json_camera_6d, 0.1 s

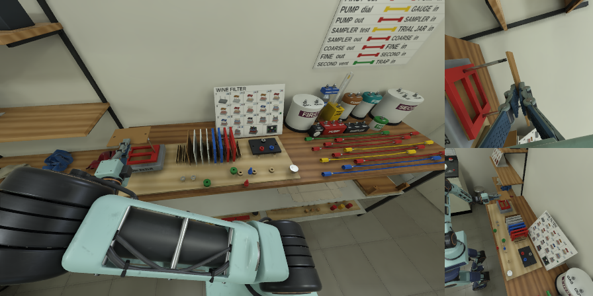R -404 -18 628, -14 -73 67, 0 -68 -74, 4. Base. Camera 638, 0 -69 -73
{"arm": {"position": [-0.404, -0.018, 0.628], "rotation": [-0.990, 0.106, -0.092, -0.004, -0.678, -0.735], "gripper": 0.004}, "base": [0.000, 0.000, 0.000]}

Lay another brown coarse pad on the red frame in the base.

{"arm": {"position": [-0.403, -0.013, 0.633], "rotation": [-0.990, 0.100, -0.099, 0.004, -0.684, -0.730], "gripper": 0.000}, "base": [0.000, 0.000, 0.000]}
